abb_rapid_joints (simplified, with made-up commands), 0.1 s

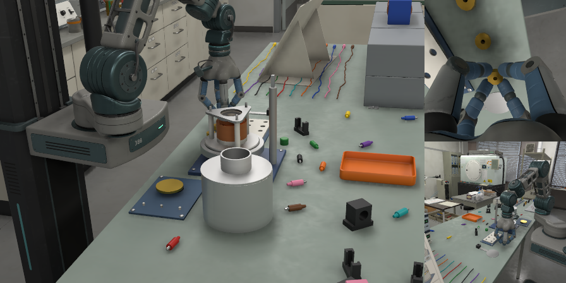R joints 39 -116 24 107 1 49 -48, 282 260 40, 1 -1 -100, -55 84 -1, 19, tips 0 -19 156, 19 0 157, 0 18 156, -18 0 156. Torso joints 577. Base. Camera 904 -1099 567, -40 83 -39, 91 42 -4
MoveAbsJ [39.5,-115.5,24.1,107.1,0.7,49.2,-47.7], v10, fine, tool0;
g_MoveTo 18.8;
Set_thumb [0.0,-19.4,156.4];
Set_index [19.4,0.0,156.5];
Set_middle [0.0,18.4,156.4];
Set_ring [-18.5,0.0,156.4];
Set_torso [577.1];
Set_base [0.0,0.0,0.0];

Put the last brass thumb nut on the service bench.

MoveAbsJ [39.8,-115.4,26.2,108.4,0.5,45.5,-47.9], v150, fine, tool0;
g_MoveTo 4.3;
Set_thumb [0.0,-9.3,151.8];
Set_index [3.4,-1.5,148.0];
Set_middle [0.0,2.1,147.6];
Set_ring [-3.5,-1.5,148.4];
Set_base [0.2,0.0,0.0];
